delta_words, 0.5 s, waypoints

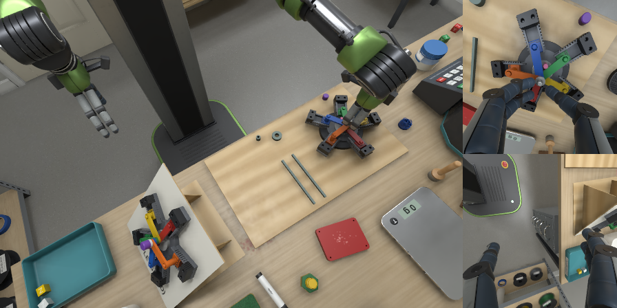R -363 508 361, 15 96 -25, 47 -29 -83, 126, tips 0 -75 146, 12 74 147, -12 74 147. L 286 600 371, -5 100 -3, 70 5 71, 16, tips 0 17 145, 12 -16 147, -12 -16 147. Base. Camera 697, -7 90 42, 100 8 0

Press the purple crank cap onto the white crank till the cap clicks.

R right 0 tipaway 0i500500500m500500500 L left 20 up 12 away 94 ccw 5 open 11t500505500i500494500m500494500 B500500500
